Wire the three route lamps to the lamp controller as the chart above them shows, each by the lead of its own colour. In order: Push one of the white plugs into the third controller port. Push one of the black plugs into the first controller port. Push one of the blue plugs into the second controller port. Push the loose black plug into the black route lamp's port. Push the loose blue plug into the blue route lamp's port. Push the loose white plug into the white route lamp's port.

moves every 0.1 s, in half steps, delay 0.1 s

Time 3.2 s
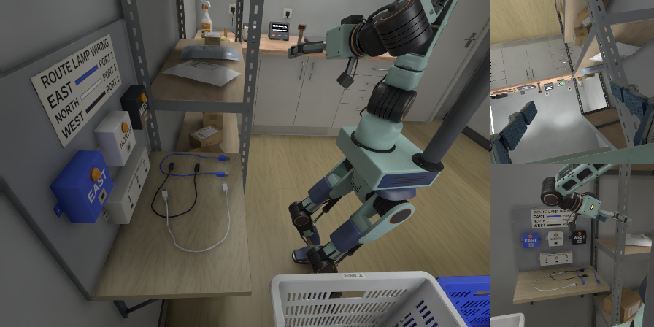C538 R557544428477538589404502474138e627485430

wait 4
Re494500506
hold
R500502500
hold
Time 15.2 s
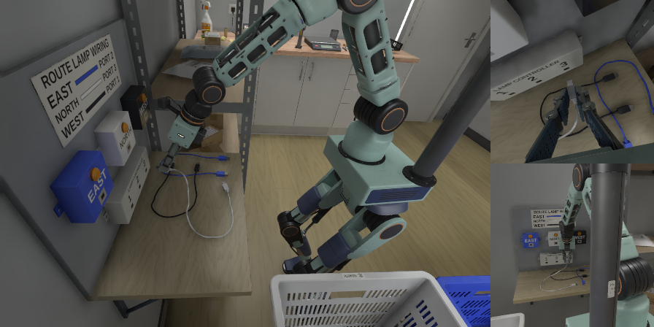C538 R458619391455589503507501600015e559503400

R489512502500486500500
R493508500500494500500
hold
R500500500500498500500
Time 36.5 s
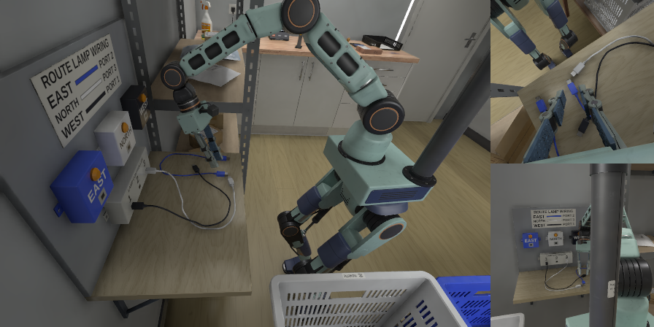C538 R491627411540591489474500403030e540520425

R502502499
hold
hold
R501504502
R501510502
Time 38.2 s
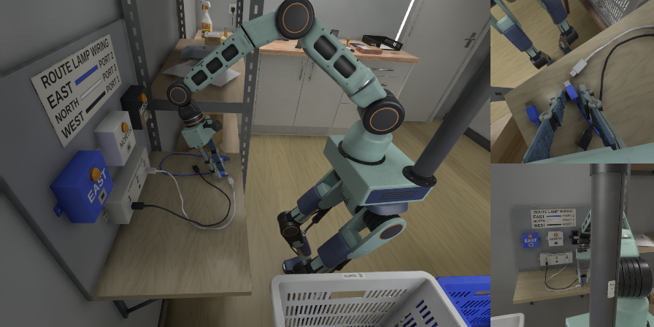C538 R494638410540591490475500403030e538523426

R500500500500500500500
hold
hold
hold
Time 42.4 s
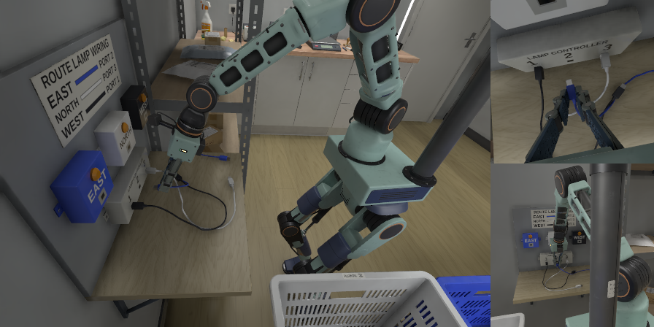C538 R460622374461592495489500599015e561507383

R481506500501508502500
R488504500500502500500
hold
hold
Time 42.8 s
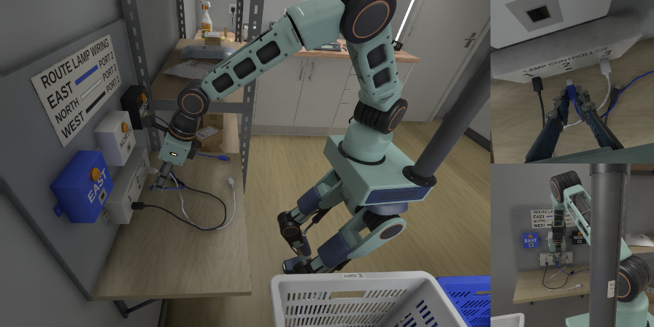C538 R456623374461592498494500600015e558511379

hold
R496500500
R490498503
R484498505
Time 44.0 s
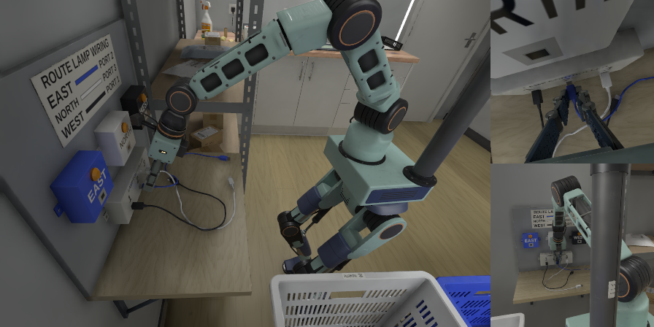C538 R449623375461592498494500600015e554514380

R475502497
R475502497
R477502497500500507500
R477502497500500507500
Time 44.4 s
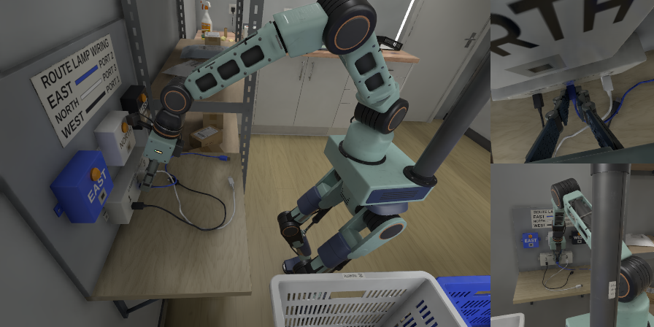C538 R448623375461592498494500600015e552516380

hold
hold
R480502498
R483500499
R490500499499498503500
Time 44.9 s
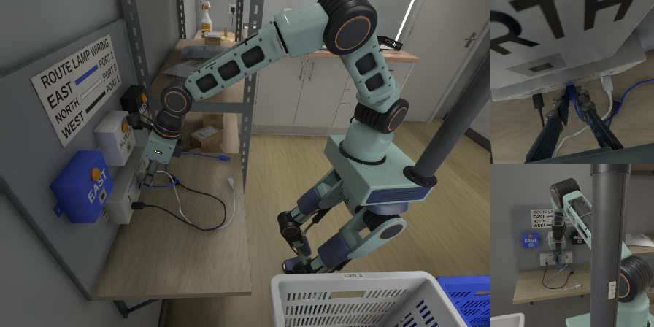C538 R448623375461592498495500600015e552516379

R496500500
R500500500
R502498499
R502498499500500500500
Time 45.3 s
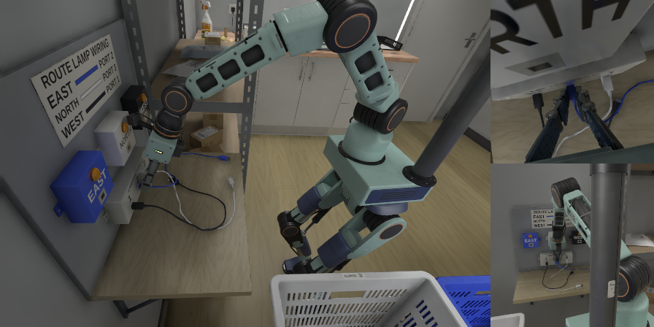C538 R448623375461592498494500600015e553515380

hold
hold
R502498499500500500515
hold
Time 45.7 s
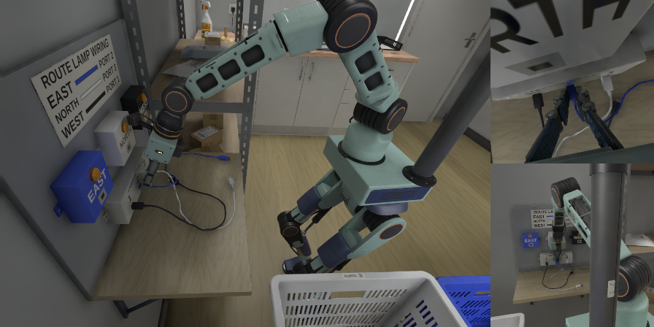C538 R448623375461592498494500600015e553515380

hold
hold
hold
hold
R503496501
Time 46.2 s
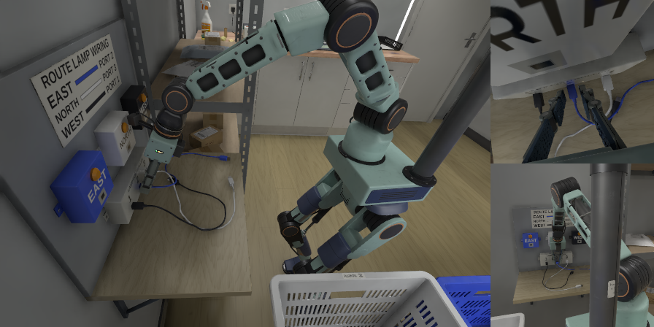C538 R448623375461592498494500600030e553515380

R505490501
R512482504500502500500
R520476506500506500500
R536476513501514502500
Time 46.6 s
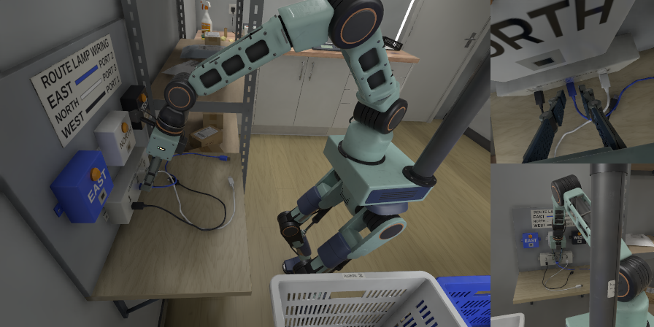C538 R450620375461592498495500600030e555513380

R549476519499520503500e550470482
R563484527499528503500
R569494533501536502500
R567508534502540503500
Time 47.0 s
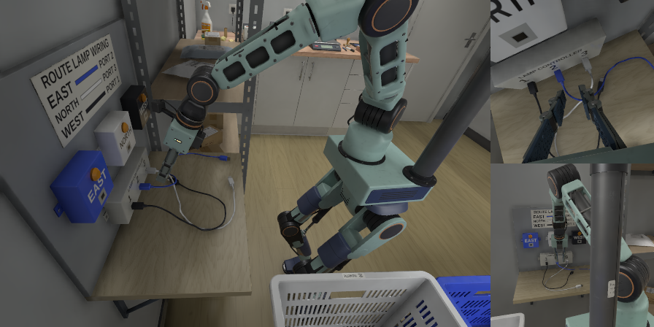C538 R462615380459591505513500599030e565507377

R560518534502542503500
R545530529503540501500
R529540520503534501500
R514544515504526502500
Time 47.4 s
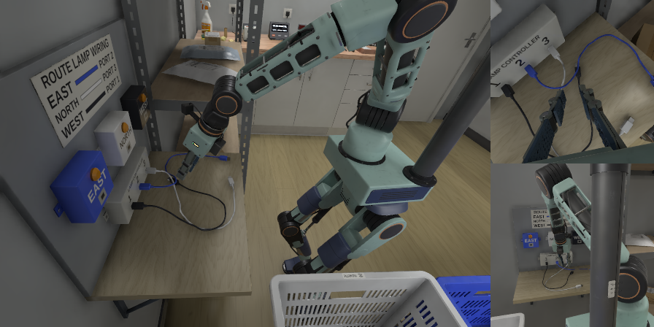C538 R474620387460590519542500591030e574507368

R503540510503518501500
R499530505500510500500
R497516502500504500500
R500506500
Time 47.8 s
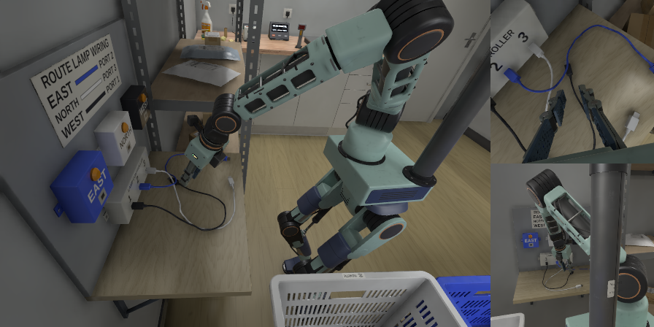C538 R474627389461589524552499585030e573513361

hold
R500500500500500500500
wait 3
R497504502
R491508505
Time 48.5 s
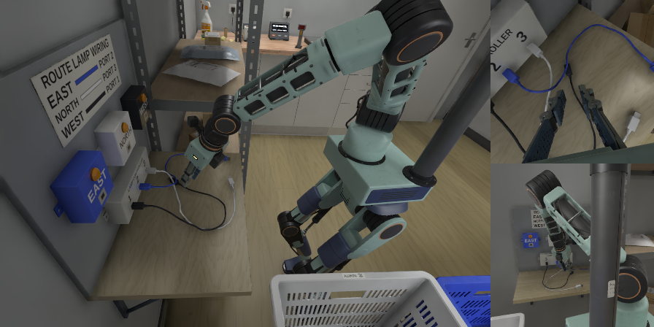C538 R474628389461589525553499585030e572514360

R490518506
R490526506
R490532506
R491530505
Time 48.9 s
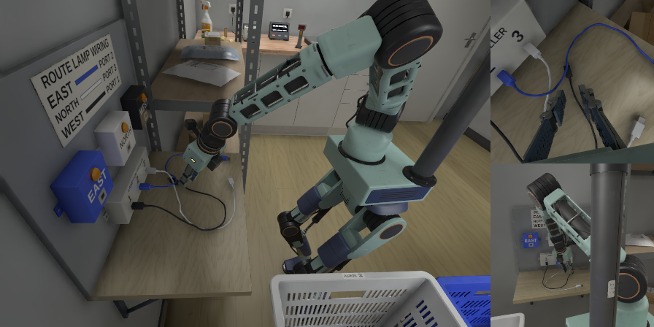C538 R472631390462589525553499585030e569516361

R486522508
R483512510500498500500
R478504513
R478502513
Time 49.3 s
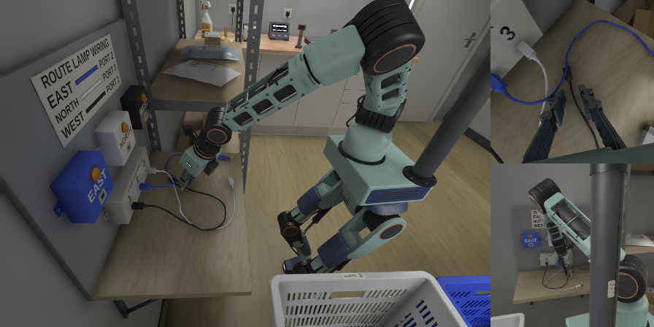C538 R469636392462589525552499585030e564519361

R476500514
R476500514
R478500513
R481502511
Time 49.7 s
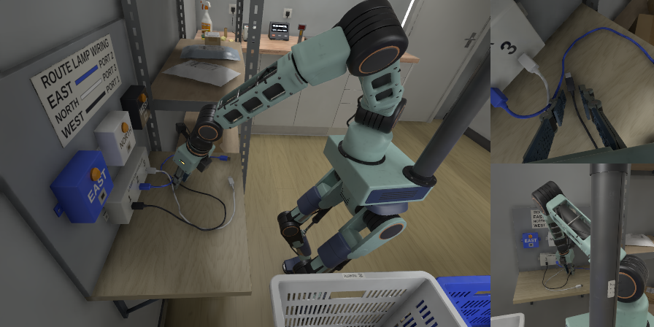C538 R464637395462589525552499585030e560520364

R486504508
R490506506
R495506503
hold
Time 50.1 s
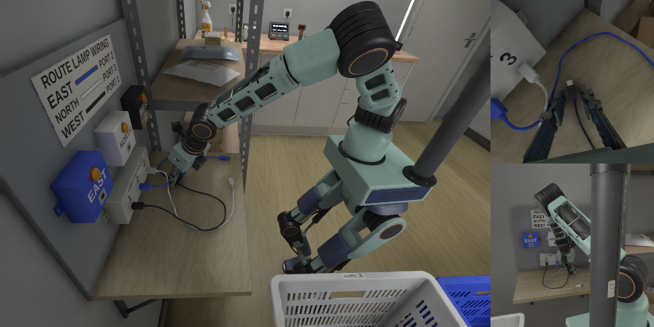C538 R461638397462589524552499585030e557522365

R499502498
R500502500500500500490
R500502500500500500490
R500502500500500500490
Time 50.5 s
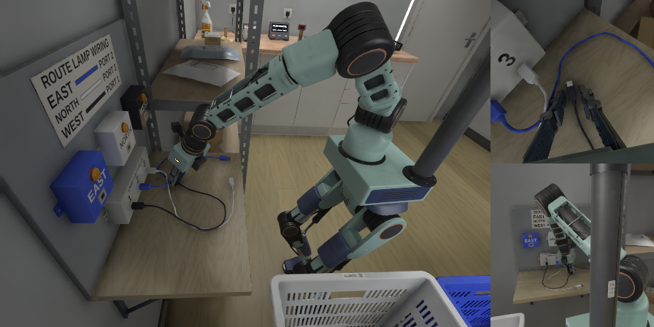C538 R461638397461589524552499585026e557522365

R500502500500500500479
hold
hold
hold
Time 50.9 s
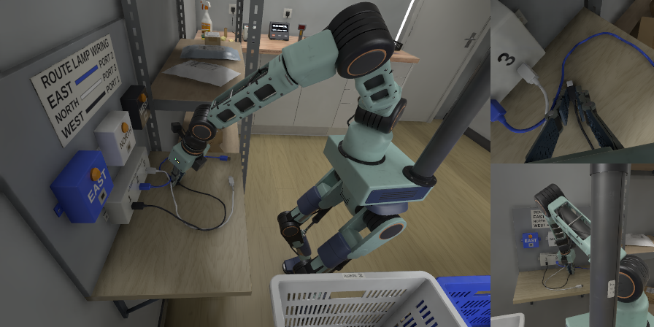C538 R461638397461589524552499585015e557522365

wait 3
R502498499
R502496496
R506494494
R514494492
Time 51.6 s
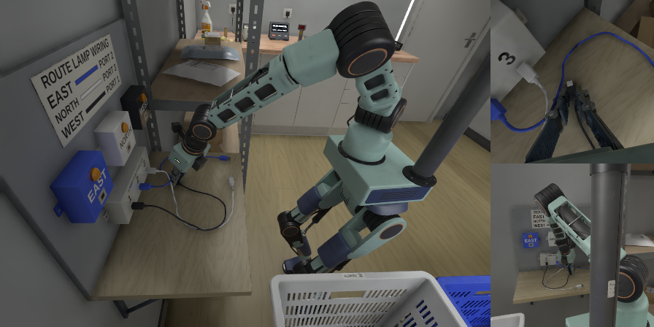C538 R461638397462589524552499585015e557522365

R525492487
R533492480
R533486480
R529478482
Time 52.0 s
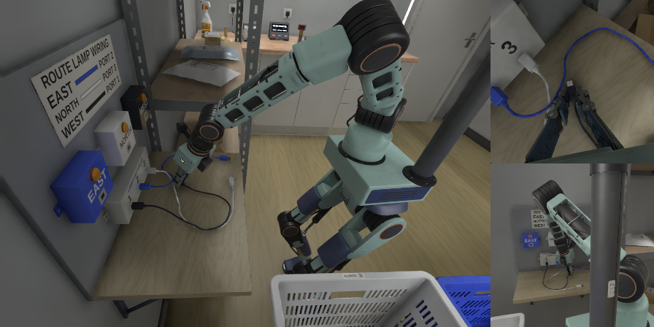C538 R466636394461589524552499585015e562519363

R522462489500496500500
R513444499500490500500
R504428507500486500500
R498416513500482500500
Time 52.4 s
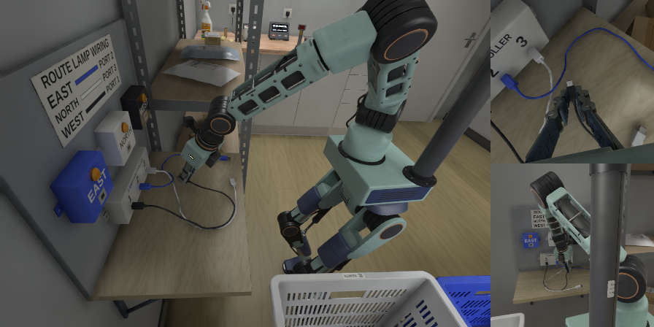C538 R471628392460589523549499587015e569513364

R496410516501478497500e532448553
R495408519501474497500e531452559
R492408521500474500500
R492414526500476500500
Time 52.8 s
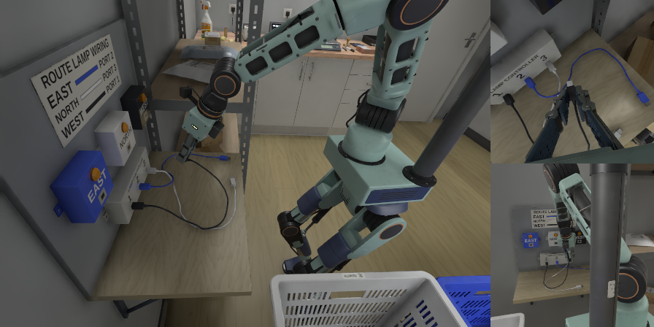C538 R470608395457589516533499594015e576501376

R489424539500474500500
R484438551500474500500
R476456561500476500500
R467472562500476500500
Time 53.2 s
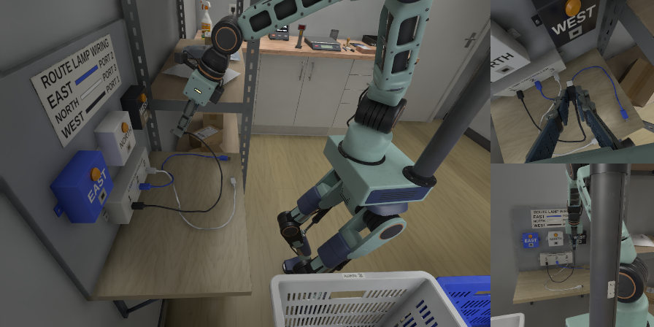C538 R468591403455589507514499599015e580494391

R459486553500478500500
R453496538499482503500
R455506518499486503500
R461510505500492500500
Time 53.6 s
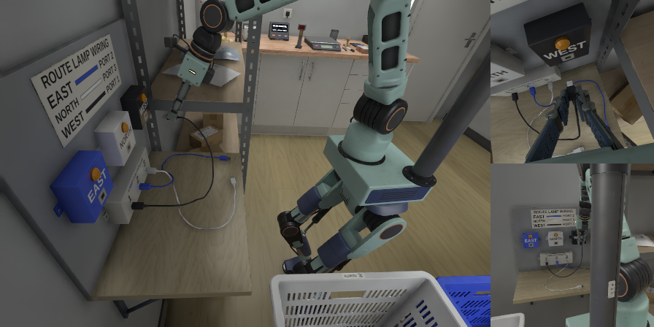C538 R459588414455589499498500600015e573495399

R474508499
R486504499
R495500499
hold
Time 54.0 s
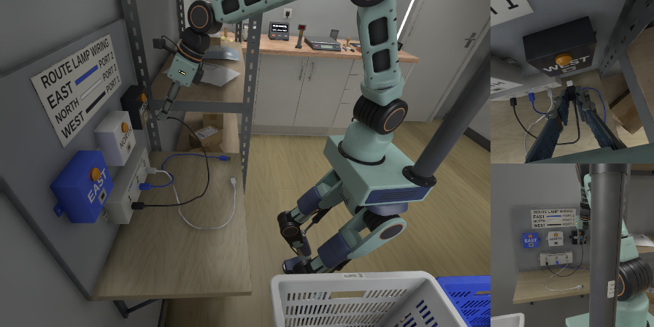C538 R453590415455589497495500600015e566498399

hold
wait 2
R497500502500498500500
R492500502
R486500504
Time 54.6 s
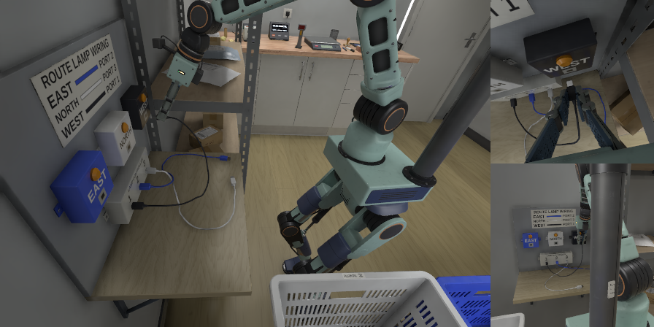C538 R453589415455589497494500600015e566498399

R481498507
R483500506
R482500501
R486500499501500502500
